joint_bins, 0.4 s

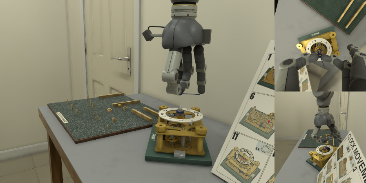R joints -19 41 -24 100 9 52 -62, 619 11 137, -1 1 -100, 85 53 0, 8, tips 0 -18 158, 30 95 176, 0 14 160, -30 94 176. Torso joints 875. Base. Camera 267 -438 267, 45 86 -22, 89 -46 1

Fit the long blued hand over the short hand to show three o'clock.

131 133 129 127 131 124 129 0 128 128 128 128 128 128 128 128 128 128 128 128 128 128 128 128
